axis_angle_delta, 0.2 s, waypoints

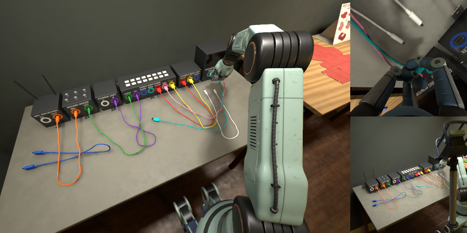R 570 -325 61, 28 -4 -96, 96 0 28, 13, tips 0 28 102, 7 -1 130, -9 0 130. Base. Camera 49 179 589, 56 -25 -79, -41 -91 0

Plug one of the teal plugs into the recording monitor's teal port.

position: 1.5 0.0 -1.6; rotation: -0.60 -0.74 0.30 0.5; gripper: 1.1; thumb: 0.0 0.0 0.0; index: -1.3 -0.2 -0.8; middle: 1.4 -0.1 -1.0
base: 0.0 0.0 0.0
